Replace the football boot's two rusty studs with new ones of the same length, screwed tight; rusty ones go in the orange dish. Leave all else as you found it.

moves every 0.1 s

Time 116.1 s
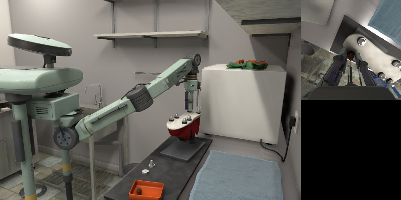C512 R554567541500600500494500400024e491546490

R500500500500555500500
R500500500500556500500
R500499500500556500500
R500500500500554500500
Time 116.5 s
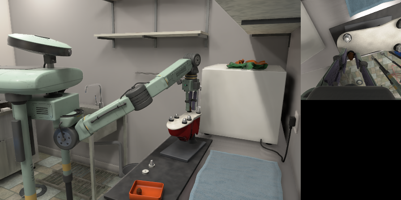C512 R554567541500600500430500428024e490544490

R500500500500553500500
R500500500500554500500
R500500500500554500500
R500500500500555500500
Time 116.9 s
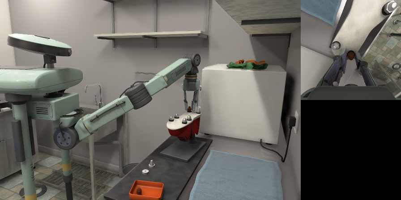C512 R554567541500600500400500498024e489543490

R500500499500555500500
R500500499500555500500
R500500500500556500500e495492501
R500499500500554500500
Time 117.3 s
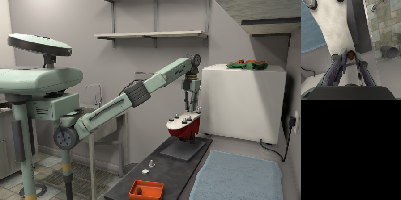C512 R554567541500600500437500578024e488541490

R500499500500554500500
R500500500500554500500
R500500500500554500500e500500501
R500500500500549500500
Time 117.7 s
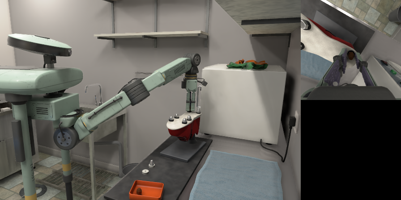C512 R554567541500600500509500600024e487539490

R500501500500541500500
R500500500500530500500
R500500500500519500476e503502500
hold
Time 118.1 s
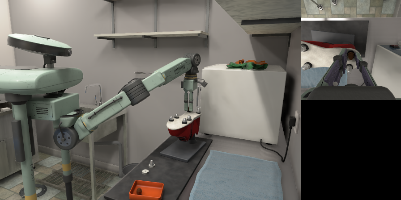C512 R554567541500600500545500589023e487539490

R501501500500500500500
R500500500500493500500
R500500500500487500500
R500500500500478500500
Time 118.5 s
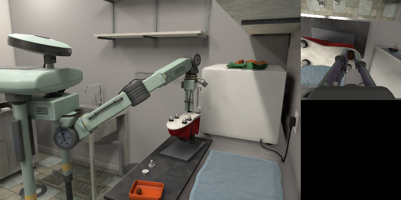C512 R554567541500600500538500593017e487540490

R500500500500469500500
R500500500500459500500
R500500500500451500500
R500500500500448500500
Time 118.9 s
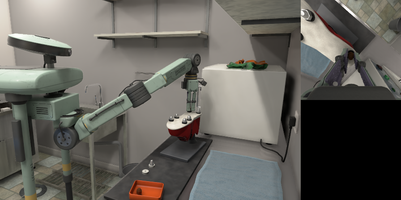C512 R554567541500600500473500596016e488541490

R500500500500446500500
R500500499500447500500
R500500499500446500500
R500500499500448500500
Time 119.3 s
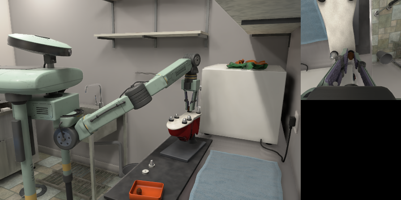C512 R554567541500600500413500550016e489543490

R500500499500448500500
R501500499500447500500
R501500499500447500500
R501500499500447500500
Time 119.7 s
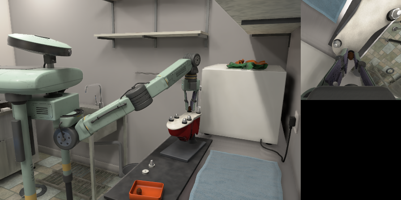C512 R554567541500600500403500476016e490545490

R501500499500447500500
R501500499500447500500
R501500499500447499500
R501500499500447499500
